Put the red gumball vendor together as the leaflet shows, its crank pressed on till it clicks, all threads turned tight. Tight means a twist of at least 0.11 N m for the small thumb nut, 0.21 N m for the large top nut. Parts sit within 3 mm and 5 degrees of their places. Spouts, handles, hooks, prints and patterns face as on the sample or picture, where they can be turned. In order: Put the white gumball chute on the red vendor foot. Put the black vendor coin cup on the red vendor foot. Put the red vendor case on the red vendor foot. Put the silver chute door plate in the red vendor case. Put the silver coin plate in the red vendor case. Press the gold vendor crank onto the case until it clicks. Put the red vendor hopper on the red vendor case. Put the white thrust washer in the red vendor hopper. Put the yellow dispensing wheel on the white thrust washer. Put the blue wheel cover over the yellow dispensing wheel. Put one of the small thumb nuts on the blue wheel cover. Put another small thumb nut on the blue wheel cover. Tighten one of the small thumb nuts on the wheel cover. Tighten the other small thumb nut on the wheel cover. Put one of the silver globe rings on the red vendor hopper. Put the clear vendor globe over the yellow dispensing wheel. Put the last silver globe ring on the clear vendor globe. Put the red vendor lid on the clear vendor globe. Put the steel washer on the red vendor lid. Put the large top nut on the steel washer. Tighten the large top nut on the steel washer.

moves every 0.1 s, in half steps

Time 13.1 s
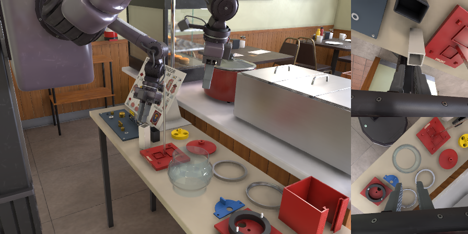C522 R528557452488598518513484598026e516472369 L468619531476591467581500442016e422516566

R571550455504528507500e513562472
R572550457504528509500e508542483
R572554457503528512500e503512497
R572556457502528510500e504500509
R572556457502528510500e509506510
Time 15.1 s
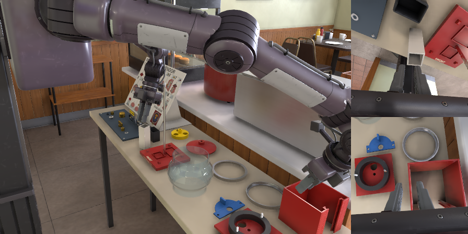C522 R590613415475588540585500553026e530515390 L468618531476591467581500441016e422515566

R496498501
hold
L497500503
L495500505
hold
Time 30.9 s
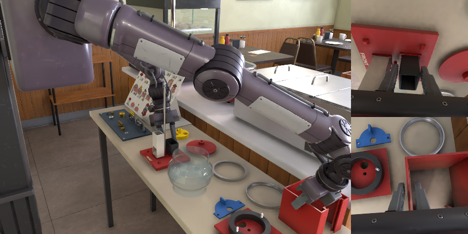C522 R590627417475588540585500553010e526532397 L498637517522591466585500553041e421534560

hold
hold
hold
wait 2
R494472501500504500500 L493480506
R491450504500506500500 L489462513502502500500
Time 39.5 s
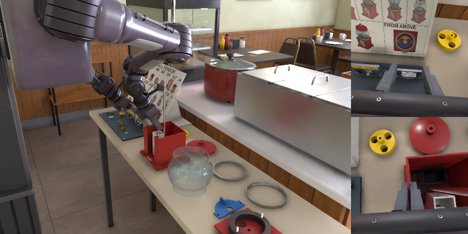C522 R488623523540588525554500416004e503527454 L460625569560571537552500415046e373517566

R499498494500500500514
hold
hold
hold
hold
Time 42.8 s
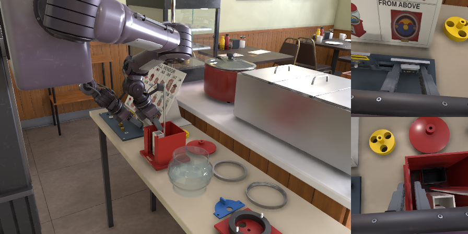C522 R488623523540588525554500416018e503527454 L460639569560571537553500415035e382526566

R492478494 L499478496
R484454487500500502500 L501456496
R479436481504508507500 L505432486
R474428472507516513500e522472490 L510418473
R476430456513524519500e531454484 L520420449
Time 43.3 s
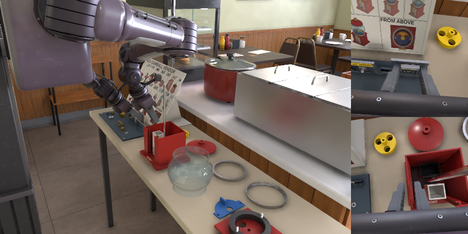C522 R483610519537589526549505413018e507522452 L461626566560571537553500415035e374518566

R479438443515532525500e541438475 L532430430
R490450430515536527500e546430463 L535440419
R501460423513536528500e545428451 L534444415
R508468419511536528500e548432438 L533448413
R514472418512536530500e554458414 L532452409
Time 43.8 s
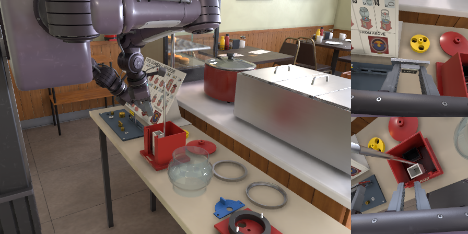C522 R482597501523593529515526405018e520504440 L470609545560571537553500415035e378519567

R523480420510536531500e555486391 L530456408
R531486420507536529500e549508376 L532458407502498500500
R540488424507536529500e540518358 L531458403
R545496426506536530500e522522352 L528464400500500500500
R551502431506536530500e506514354 L524470401500500500500
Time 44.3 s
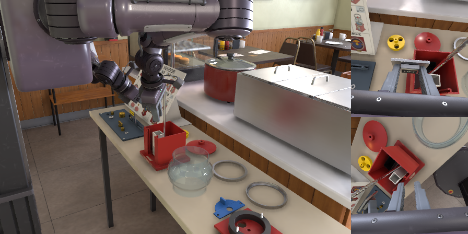C522 R491593480507595531473532409018e531505404 L479598519560571537553500415035e408526567

R554506437504536530500 L516480403
R557512440502536531500 L504510418e608508454
R561514447502536531500 L492542436e560530460
R565518456499536529500 L489550466e523532476
R567522464499536529500 L492544492e499526490
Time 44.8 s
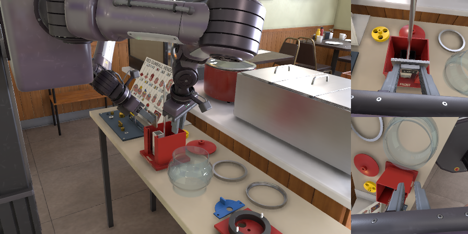C522 R508597465491594534436520426018e526507372 L481603500560571538554500416035e436526556

R567526472497536530500 L492528502e489518499
R565526479497532528500 Le490508502
R551520483495526522500
R536512487498518515500
R517506494498510507500
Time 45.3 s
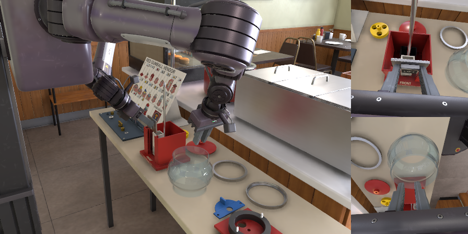C522 R524603459478591536416501446018e524510367 L480607501559571538554500416035e436528556

hold
R496498501500500500500 L496498501
hold
R498498500
hold
hold
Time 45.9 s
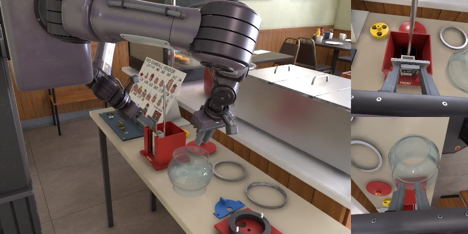C522 R525603459478591536415500448018e524510367 L480607501560571538554500416035e436528556

R497498503
R495498505 L494500501
hold
hold
hold
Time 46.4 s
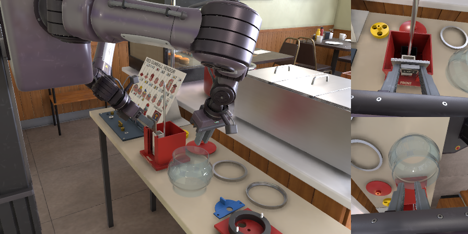C522 R525603459478591536415500447018e524510368 L480607501560571538554500416035e436528556

L496506501
L497514503
L496516501
L496514499
hold
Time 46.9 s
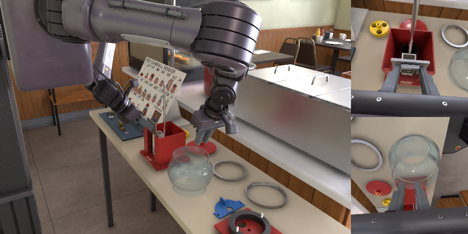C522 R525603459478591536415500447018e524510368 L480610501560571538554500416035e436529555

hold
hold
L496522501
L496546501
L498560500
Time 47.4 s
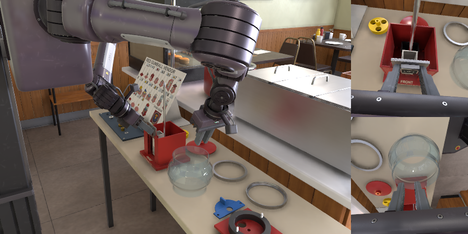C522 R525603459478591536415500447018e524510368 L480616501560571538554500416035e437532554

L498566499
L496568501
L496564501
L498550500
L498536500
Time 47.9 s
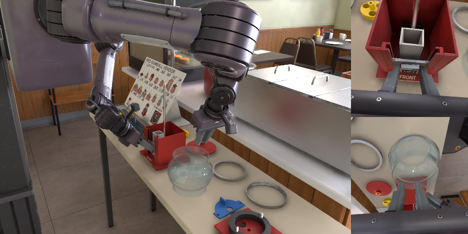C522 R525603459478591536415500447018e524510368 L480633501560571538554500416035e435542549

L498524500
L498514499
L498506499
hold
hold
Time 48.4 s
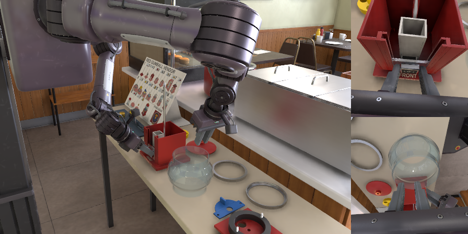C522 R525603459478591536415500447018e524510368 L480637501560571538554500416035e435544547

L498500500500498500510
L498500500500498500505
hold
hold
hold
hold
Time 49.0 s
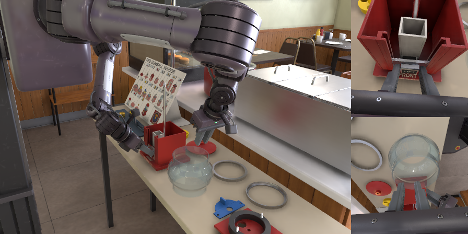C522 R525603459478591536415500447018e524510368 L480637501559571538554500416035e434545547

hold
hold
hold
hold
L485484491
L473468484
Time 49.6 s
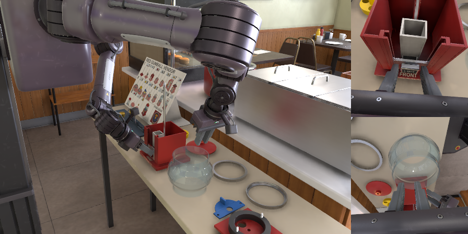C522 R525603459478591536415500447018e524510368 L479635500559571538554500416040e435544547

L462454481489496499500
L460444490481490497481e502446532
L463438507475486498500
L470438526471482499500
L475444539471482499500
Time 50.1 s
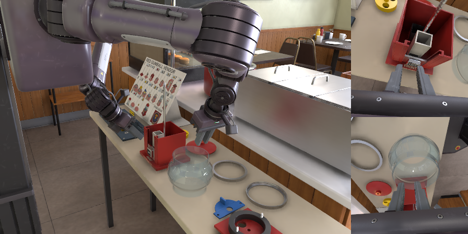C522 R525603459478591536415500447018e524510368 L470620502556578529564482425021e432531557

L478450545471482499500e349472570
L482456544473482499500e317482551
L483462548475484498500e310484526
L483468556475484500500e332474506
L481470565473482501500e370456494
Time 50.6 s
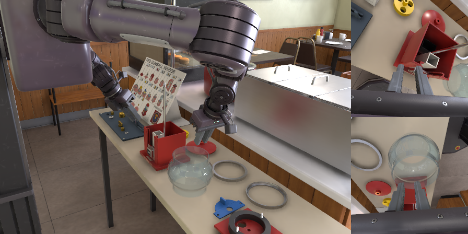C522 R524603459478591536415500447018e524510368 L466608516552583517575465444021e388524568

L479474571472480503500
L481478571470480506500
L481482571471478507500
L481486571473478507500
L483490570473478507500
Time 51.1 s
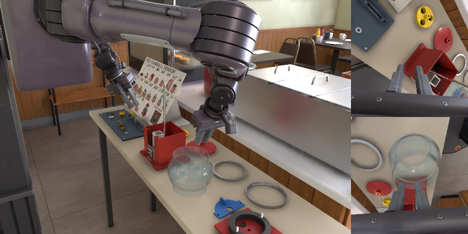C522 R525603459478591536415500447018e524510368 L461603536546589504586457471021e367510564

L483494570473478507500
L483498572473478507500
L483504572473478507500
L485510570473478509500
L487514569474478511500
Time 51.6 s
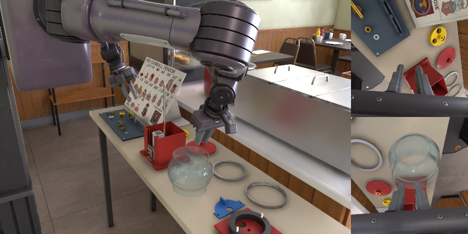C522 R525603459478591536415500447018e524510368 L457605556539591489592461502021e362507562

L486518568474478511500
L486522566474478511500
L483530564476478512500
L485534562477478514500
L486538559477478514500
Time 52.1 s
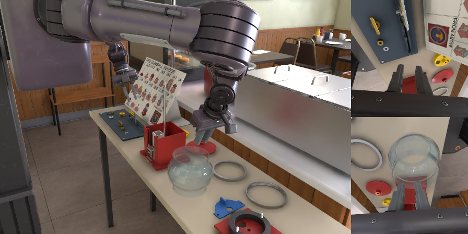C522 R525603460478591536415500447018e524510368 L453613575532591474592476530021e369510565

L485544555477478514500
L484548552477478516500
L484548550479478516500e574530514
L486542543483480515500
L492528533488486511500
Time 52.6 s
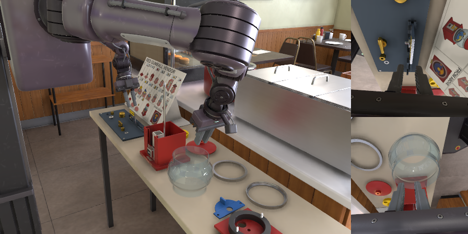C522 R525603460478591536415500447018e524510368 L450625588526589462586496551021e387518569

L492518518492492508500
L496508507497496503500
hold
hold
hold
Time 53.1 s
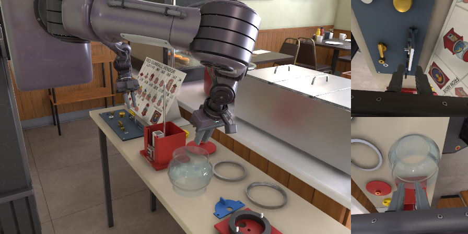C522 R525603460478591536415500447018e524510368 L449627590525588460585500553021e392521569

hold
hold
L501496496
hold
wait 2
L501512496
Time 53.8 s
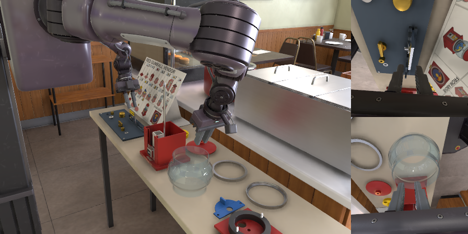C522 R525603460478591536415500447018e524510368 L449627590525588460585500553021e392521569

L503524495
L503524495
L501516498
L497508497
hold
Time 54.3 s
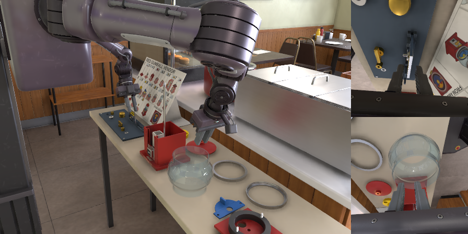C522 R525603460478591536415500447018e524510368 L450632590525588460585500553021e395524568

hold
L499496496500502500479
hold
L501498498
hold
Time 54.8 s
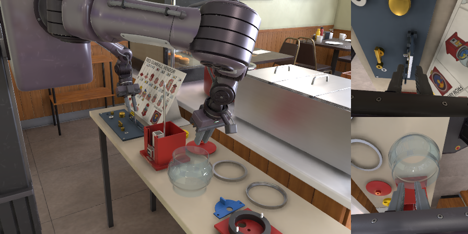C522 R525603460478591536415500447018e524510368 L450632590525588460585500552021e395524568

hold
L497498497
hold
hold
hold
hold
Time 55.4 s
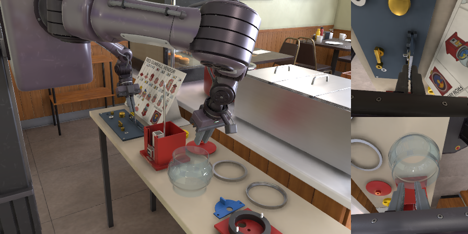C522 R525603460478591536415500447018e524510368 L450632590525588460585500552004e395524568

L497478497
L499454496
L502430485
L509416471
L519424444
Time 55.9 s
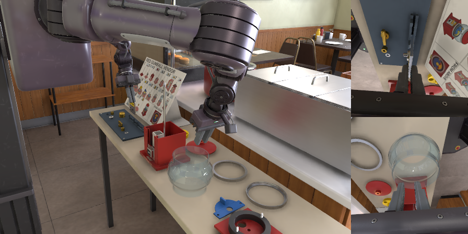C522 R524603460478591536415500447018e524510368 L451617586525588460585500553004e387517569

L529440420500500500500
L534452409
L537458404
L535462402
L534464400500498500500
